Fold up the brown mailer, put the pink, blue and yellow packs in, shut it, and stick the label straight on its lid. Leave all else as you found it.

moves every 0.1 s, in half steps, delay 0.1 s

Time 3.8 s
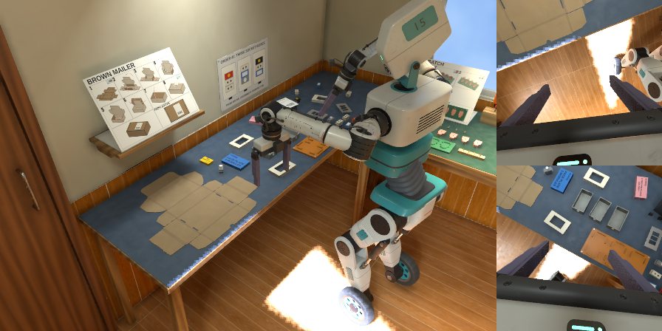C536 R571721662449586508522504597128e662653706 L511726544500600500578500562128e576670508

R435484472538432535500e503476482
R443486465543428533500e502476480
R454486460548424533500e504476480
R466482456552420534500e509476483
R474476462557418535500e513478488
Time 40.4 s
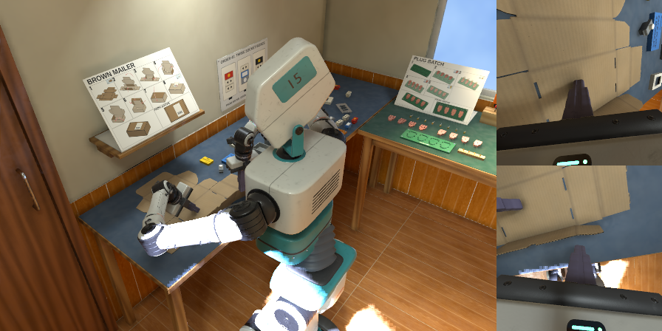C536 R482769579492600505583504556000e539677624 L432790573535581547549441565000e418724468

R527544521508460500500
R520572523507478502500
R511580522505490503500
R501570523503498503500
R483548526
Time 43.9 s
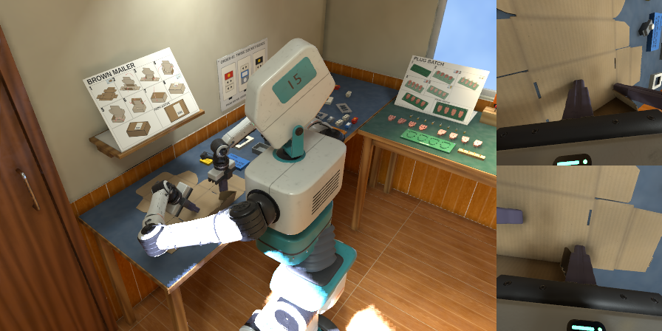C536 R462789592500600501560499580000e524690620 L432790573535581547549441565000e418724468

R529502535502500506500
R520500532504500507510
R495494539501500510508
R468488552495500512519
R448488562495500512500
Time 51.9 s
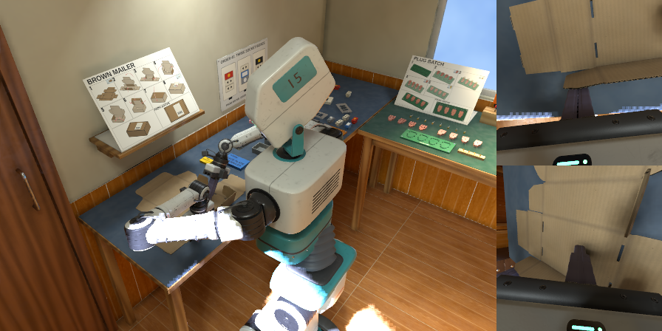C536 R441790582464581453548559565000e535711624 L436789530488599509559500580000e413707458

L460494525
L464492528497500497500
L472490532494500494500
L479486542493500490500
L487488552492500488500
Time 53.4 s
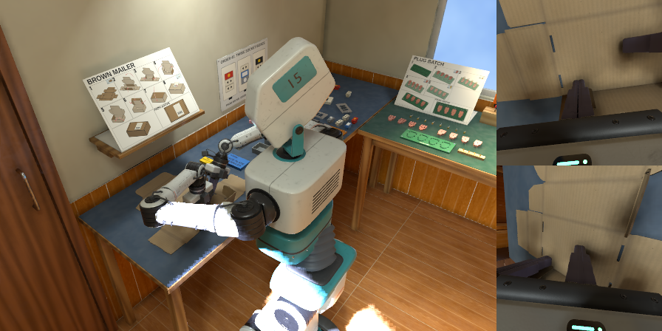C536 R441790582464581453548559565000e535711624 L440791553500600499560500580000e418709483

hold
L497502503
hold
hold
hold
hold
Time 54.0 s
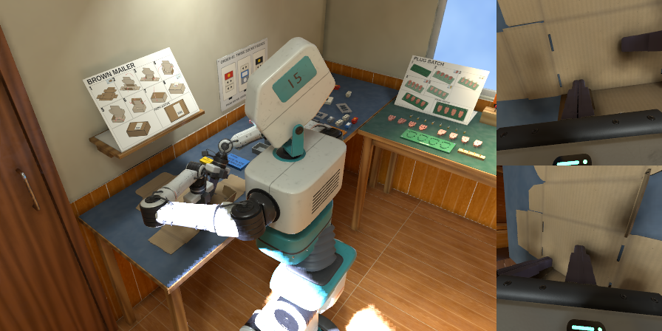C536 R441790582464581453548559565000e535711624 L440791553500600500560500580000e418709483

L497504503
L495506504
hold
hold
hold
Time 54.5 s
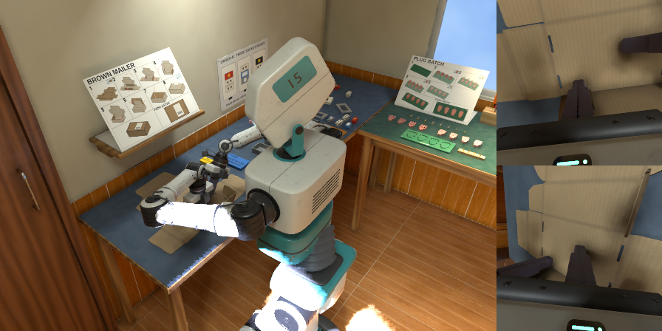C536 R441790582464581453548559565000e535711624 L440791554500600500560500580000e418710484

hold
L494502502
L480502502
L463502501
L455504491
L456504480
L463502469
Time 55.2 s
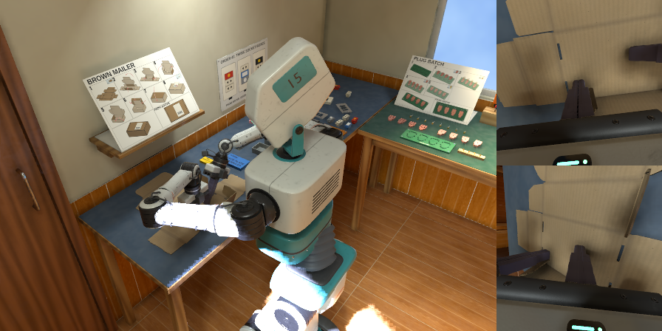C536 R441790582464581453548559565000e535711624 L432791552500600499560500580000e416709480

L471502461501500502500
L478502461504500505500
L478500469506500506508
L460492493509500503500
L440486516513500500519
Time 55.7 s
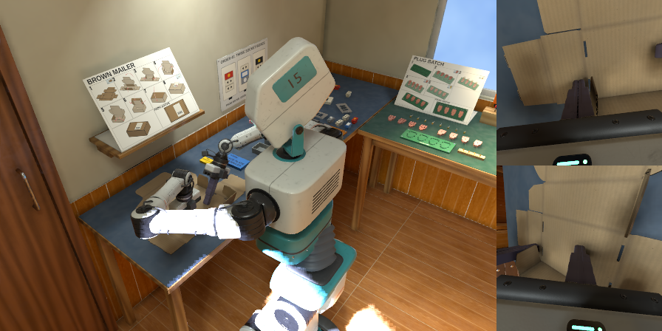C536 R441790582464581453548559565000e535711624 L425790543497600504560499580000e414708468

L426488531512500498500
L418496540510498499533
L422506545
L427512543502500499540
L441514539500500500540
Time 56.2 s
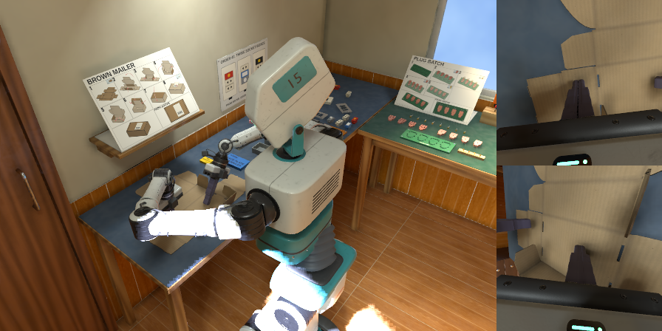C536 R441790582464581453548559565000e535711624 L407788551497599512559492580000e414708470

L454512529501500502534
L474508516
hold
L497504503
hold
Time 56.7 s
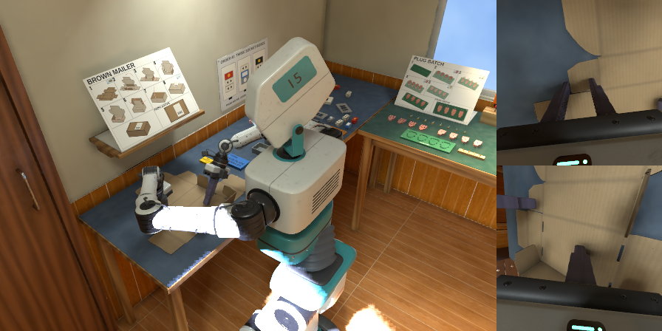C536 R441790582464581453548559565000e535711624 L398790557497599513559492580042e416709477

hold
hold
L496504499
L495504497
L496510499
L496516501
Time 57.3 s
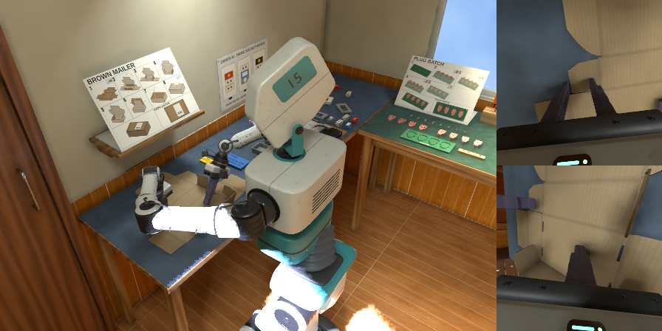C536 R441790582464581453548559565000e535711624 L397790557496599513559492580042e416709476

L499518502
L499516502
L502518506
L505518509
L508518512
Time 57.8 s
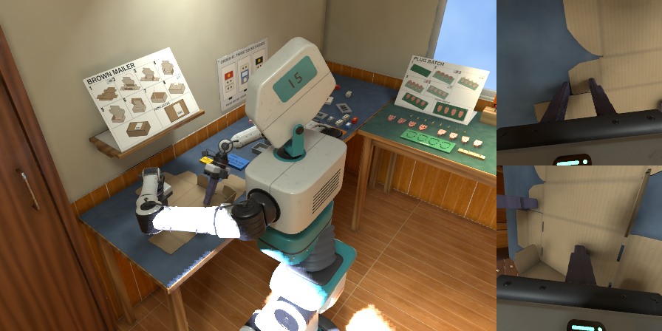C536 R441790582464581453548559565000e535711624 L397791557496599512559493580043e416710478

L511516515
L512508517
L512500517
L508490514
L509482516
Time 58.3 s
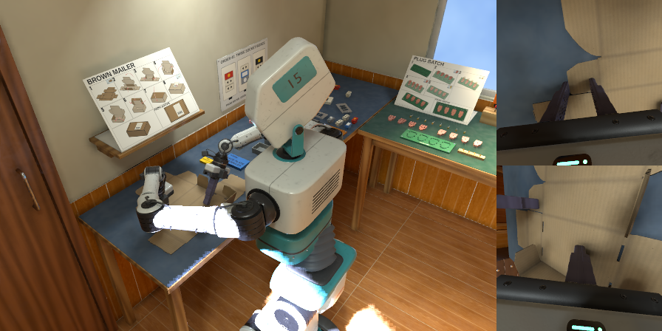C536 R441790582465581453548559565000e535711624 L398791558495599511559494580044e416710479

L512480517
L512482519
L516482524505502496500
L519480530508502498500
L527478540510500499500
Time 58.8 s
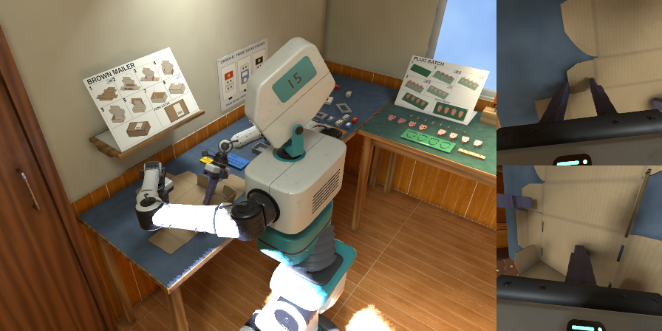C536 R441790582465581453548559565000e535711624 L398785558495599511559494580044e416707479

L534482548513500500500
L540490557516502499500
L546504561518502497507
R503540497 L550520566519502494500e505514511
L549542565519502492500e507522515
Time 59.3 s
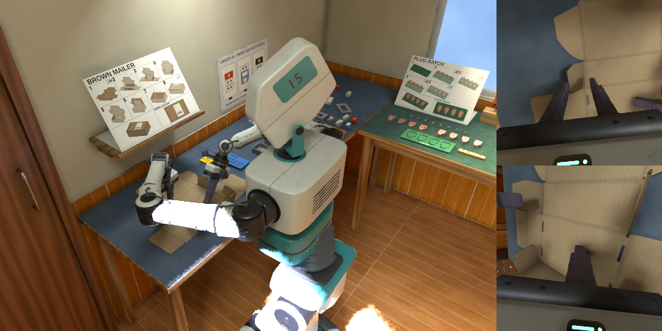C536 R441790582464581454548558566000e534711624 L403776565489598516559493581045e416703481

L537566552512502492500
L521580529504500493500
L505580509
R506540498 L509538522
L509528516
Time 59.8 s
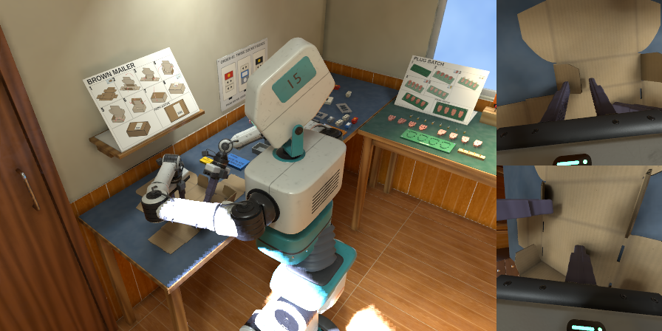C536 R441790582464581453548559565000e535711624 L413785578493597524558484580043e419709488

L506526513
L502516508
hold
hold
L499506504
L497492503
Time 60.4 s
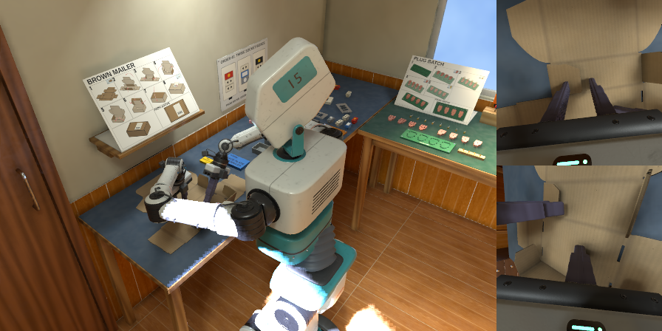C536 R441790582464581453548559565000e535711624 L414788579493597525559484580043e420710489

L496476499
L486468490
L482472481
L488486487
L493498498
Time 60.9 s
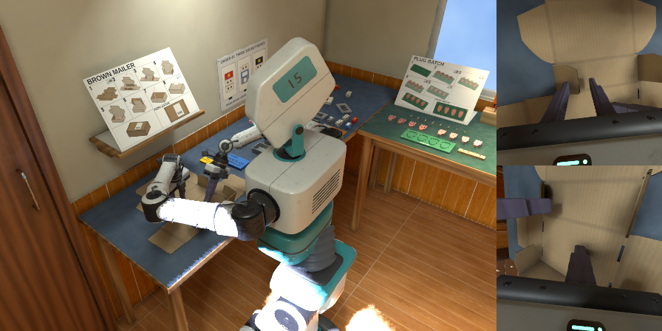C536 R441790582464581453548559565000e535711624 L412782577493597525559484579042e418707486

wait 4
L496506501
hold
hold
hold
L494478502501500498500
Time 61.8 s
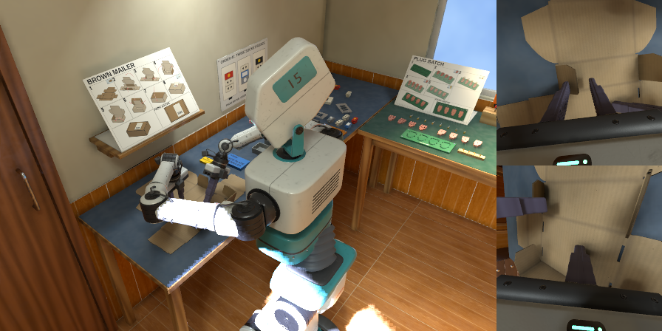C536 R441790582464581453548559565000e535711624 L411781576493597525559484579042e418706485

L489452499501498498508
L486450496501480496500
L483468493499458490517
L481486493498444488500
L483500493498440486524
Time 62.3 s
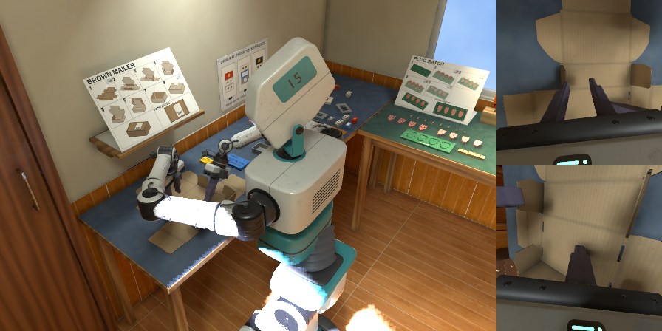C536 R441790582464581453548559565000e535711624 L409771575493597525545481587044e417702484

L485506492498440486500
L485506492498438486509
L485506492498438486500
L485506492498440488509
L485506492498440488500
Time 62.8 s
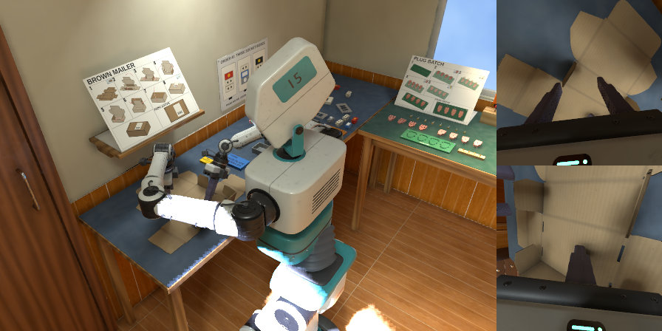C536 R441790582464581453548559565000e535711624 L405771572492598518480481596085e418702486

L485504492498438486509
L485504492498438486500
L485508492498440488511
L491526492500450492500
L497546490500464494508
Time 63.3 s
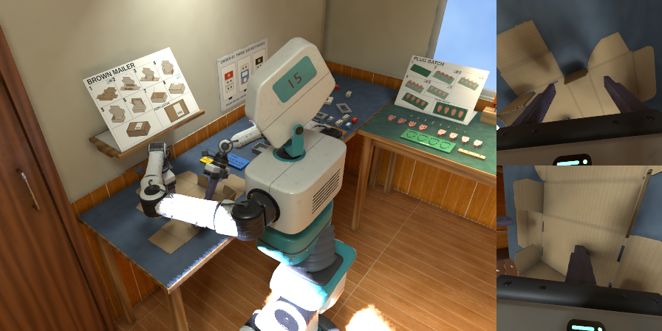C536 R441790582464581453548559565000e535711624 L402771569495599513432487572106e418702487

L503562491501480498500
L508566491502494501500
L517548487503500503500
L524520482500502500500
L522492483493502492500
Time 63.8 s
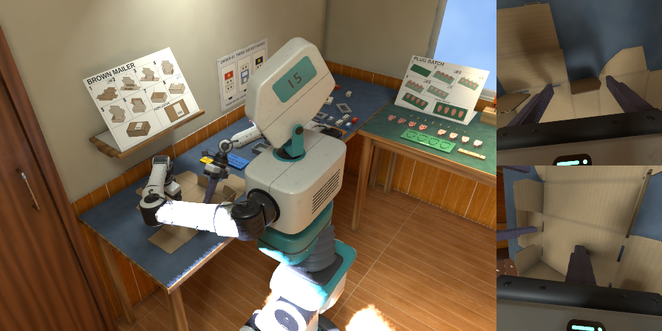C536 R441790582464581453548559565000e535711624 L405784566493599514420486559114e417708483

L523476485488502483500
L526470482482502476500
L531466478479504471500
L538468474479504473500
L541476471483504480506
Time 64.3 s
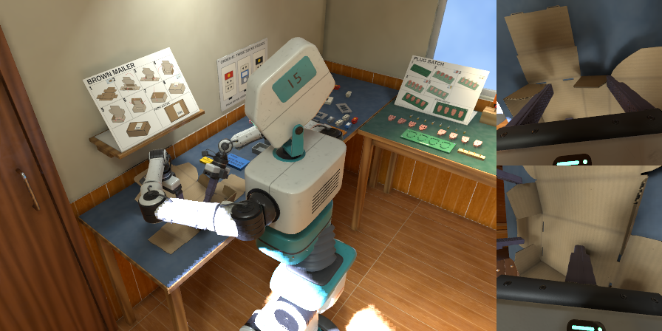C536 R441790582464581453548559565000e535711624 L410776562507600504420503560115e418705485

L544488468487502485500
L544498466490502488512
L542510466496502495500
L539518469501500502497
L530526476504500505500
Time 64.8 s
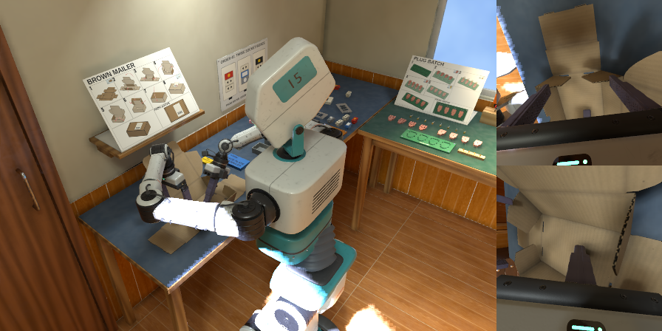C536 R441790582464581453548559565000e535711624 L421771554513599500421510561127e415703478

L516528485504500507469
L503524495
L495520504496500495463
L492522507
L491526505500500500497
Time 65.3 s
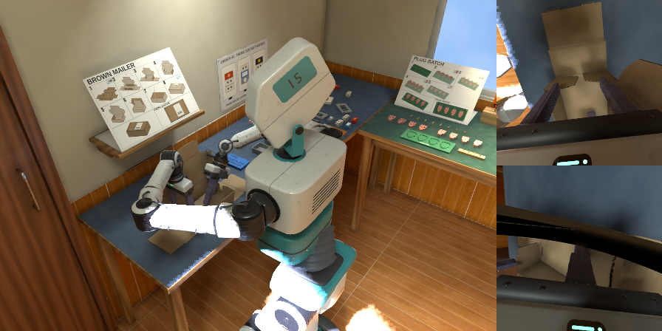C536 R441790582464581453548559565000e535711624 L423774552507600504420503560077e414704475

L492538502501500502500
L496546499501500502496
L499548496
L503548495494502494500
hold
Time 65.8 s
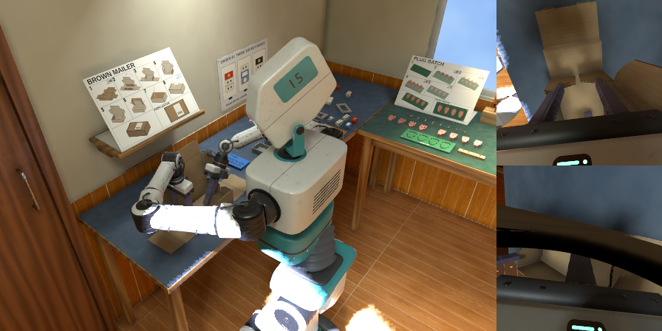C536 R441790582464581454547559566000e534711624 L422774553503600509420497560067e414705473

hold
hold
R505514496
R508484498502500493510
R515442500506500492506
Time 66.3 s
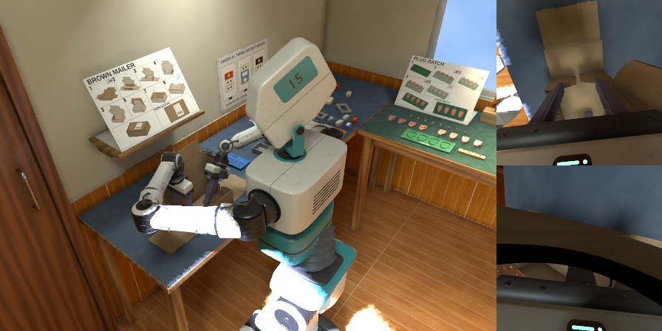C536 R441789582465582454548558566000e535709624 L423774553504600508420498560067e414705473

R514404512510502493510
R527408525515502487500
R538430541518500484519e512428505
R545458557519498482500 Le503510510
R551482572521500481531
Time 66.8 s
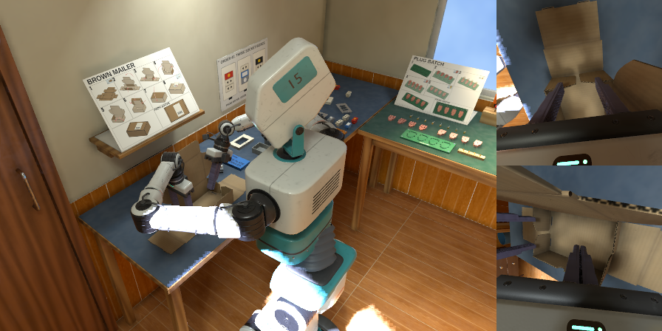C536 R450768588473590466554544572006e540691627 L423774553503600508420498560067e414704473

R560500586523500480500
R564512593524500482511
R555526584521500485500
R546540570519500488507
R533550555517500493500
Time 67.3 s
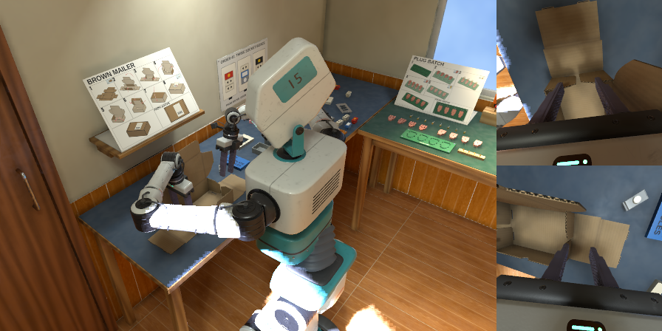C536 R466769610487598486559520578051e548688629 L423774553503600508420498560067e414704473

R525556540513500496506e511506503
R519558534510502499500
R516556531510502499505
R514554527508500500500 L500546494492500494500
R511546522506500500500
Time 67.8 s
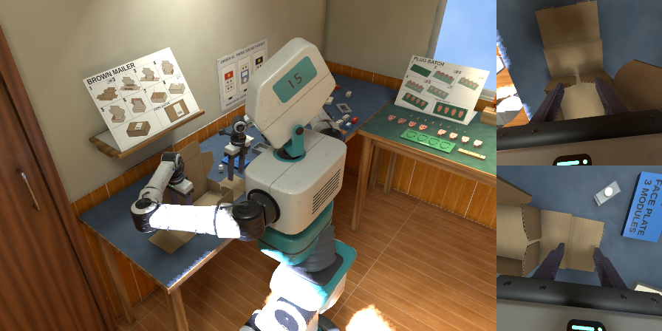C536 R474784620489599497560509580062e551691629 L423774553503600508420498560067e414704474

R504528513504500501500
R500512506
hold
hold
R497510503499500498500
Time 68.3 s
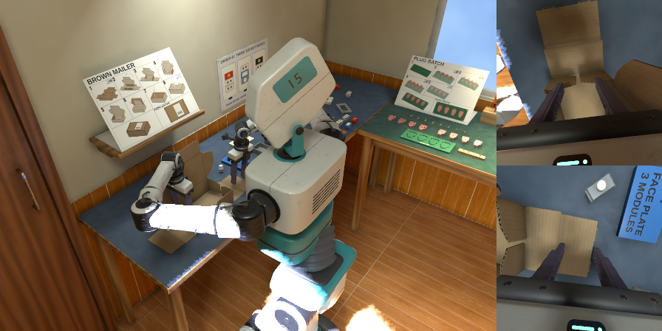C536 R476788622488599500560507580062e552693630 L423774553504600508420498560067e414704474

R499516504
R499520504
R497518503
R491512497
R489510493
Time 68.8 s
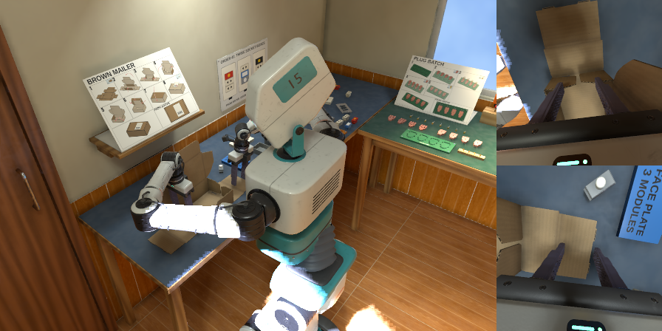C536 R476791622489599500560507580062e551694630 L423774553504600508420498560067e414704474

R486510490
R485508486496500501500
R486500488
R489492491
R489482491
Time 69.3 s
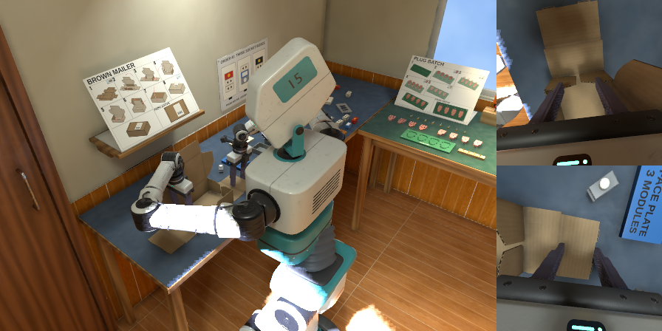C536 R475791621490599501560505580063e549694629 L423774553504600508420498560067e414704474

R488478489
R485478486
R482476482
R479476479
R476476476
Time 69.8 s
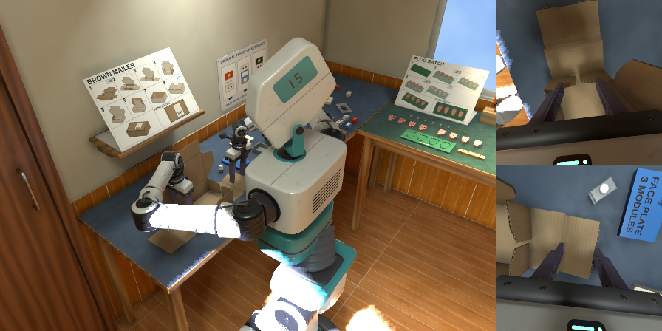C536 R474784620490599501560505580063e549690629 L423774553504600508420498560067e414704474

R475476472e486484496
R475480472
R485500486
R502522508
R510532520
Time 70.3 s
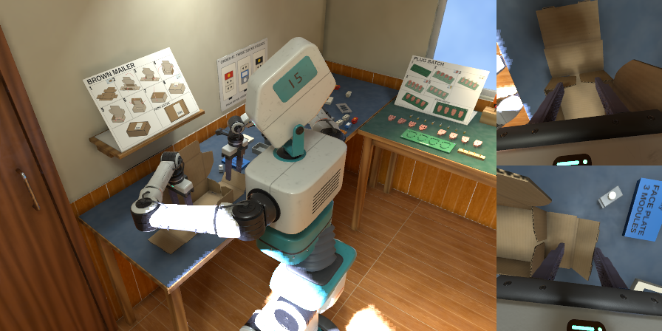C536 R471778616490599501560506580063e547688628 L423774553504600508420498560067e414704474

R513534521
R513534523
R513532523
R507532517
R501532510
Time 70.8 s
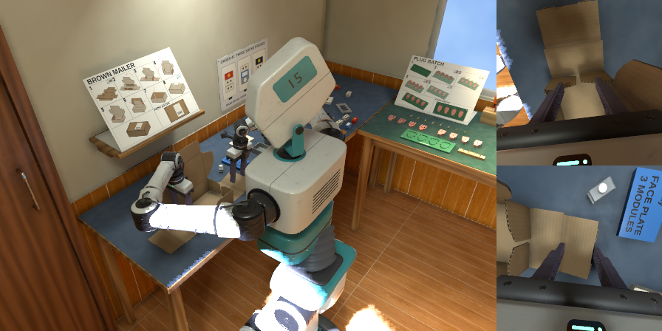C536 R476787622489599499560507580062e552693630 L423774553504600508420498560067e414704474

R497522505
hold
hold
hold
R492502494
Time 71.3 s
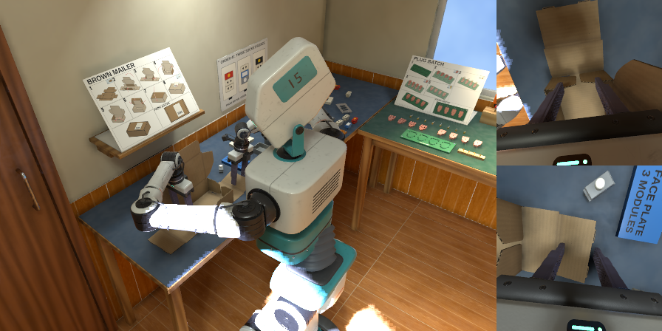C536 R476790623489599499560507580062e551694630 L423774553504600508420498560067e414703474

R486498488
R485484486
R486472488496500501500
R485466486493500504500
R482466481491500505500
